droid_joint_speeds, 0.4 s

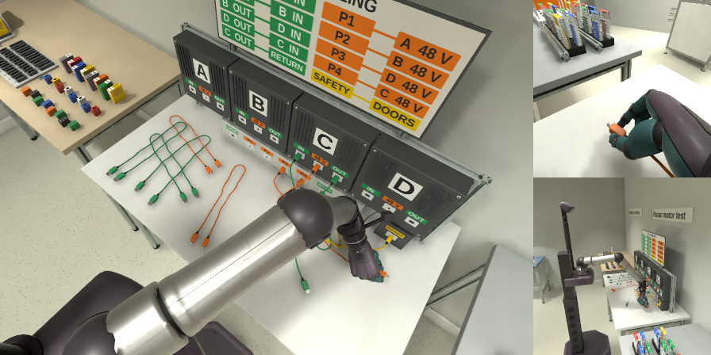R joints 19 82 9 60 111 -66 6, 595 -307 860, 33 -47 -82, -82 -58 0, 3, tips 19 34 124, 15 60 126, 7 45 63, -10 43 56, -22 42 51. Torso joints 825. Base. Camera 155 -194 1760, 46 32 -83, 60 -80 3

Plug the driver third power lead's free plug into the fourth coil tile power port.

[0.00, -0.01, 0.00, 0.01, 0.00, 0.00, 0.00, 1.00, -0.002, 0.002, 0.000, -0.001, 0.003, 0.002, 0.000, 0.000, 0.000, 0.000, 0.000, 0.000, 0.000, 0.000, 0.000, 0.000, 0.000, 0.000, 0.000]
